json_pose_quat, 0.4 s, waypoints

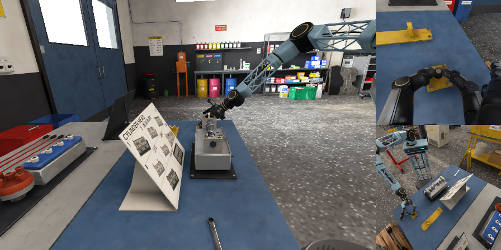R 968 -79 45, 74 25 -63, 35 -94 3, 11, tips 0 -19 175, 30 120 161, 0 16 177, -30 120 161. Base. Camera 256 944 465, 60 -73 -33, -78 -62 -3
{"arm": {"position": [0.968, -0.079, 0.045], "rotation": [0.061, -0.886, -0.168, -0.427], "gripper": 0.011, "thumb": [0.000, -0.019, 0.175], "index": [0.030, 0.120, 0.161], "middle": [0.000, 0.016, 0.177], "ring": [-0.030, 0.120, 0.161]}, "base": [0.000, 0.000, 0.000]}

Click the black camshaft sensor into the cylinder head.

{"arm": {"position": [0.967, -0.079, 0.063], "gripper": 0.000, "thumb": [0.000, 0.003, 0.165], "index": [0.030, 0.107, 0.169], "middle": [0.000, -0.017, 0.160], "ring": [-0.030, 0.107, 0.170]}}
